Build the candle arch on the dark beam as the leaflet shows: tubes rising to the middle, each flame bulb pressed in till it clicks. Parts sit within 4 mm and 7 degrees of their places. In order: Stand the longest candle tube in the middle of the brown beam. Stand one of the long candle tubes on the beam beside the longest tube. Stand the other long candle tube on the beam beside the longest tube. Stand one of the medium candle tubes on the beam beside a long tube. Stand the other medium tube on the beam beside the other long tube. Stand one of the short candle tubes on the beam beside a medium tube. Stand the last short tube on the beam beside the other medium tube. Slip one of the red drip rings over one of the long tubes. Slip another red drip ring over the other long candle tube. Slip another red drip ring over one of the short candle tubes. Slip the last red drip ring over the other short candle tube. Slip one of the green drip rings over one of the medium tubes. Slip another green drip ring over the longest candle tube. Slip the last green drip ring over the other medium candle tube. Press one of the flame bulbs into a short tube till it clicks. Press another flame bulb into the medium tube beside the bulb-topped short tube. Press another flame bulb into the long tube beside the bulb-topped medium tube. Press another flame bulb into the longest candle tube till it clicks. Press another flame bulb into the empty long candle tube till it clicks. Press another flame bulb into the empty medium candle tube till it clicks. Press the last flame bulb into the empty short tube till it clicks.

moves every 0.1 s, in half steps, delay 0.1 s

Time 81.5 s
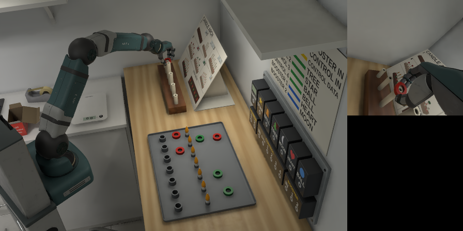C539 R475744653511598517558480579027t515525624i524568625m507567625e408668551

hold
R500500500
hold
R500502500498500502500
R500502500496500503500
R502502502494500503500
R502500502494500503500
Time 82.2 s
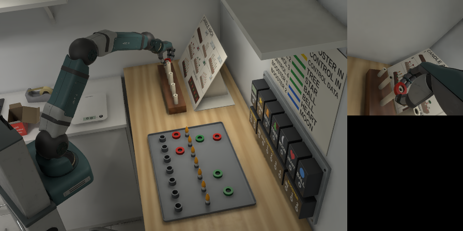C539 R475745653509599514558483580027t515525624i524568625m507567625e409669552

R502500502493500505500
R500500500493500505500
R500502500493500505500
R502502502495500505500
R502502502495500505500
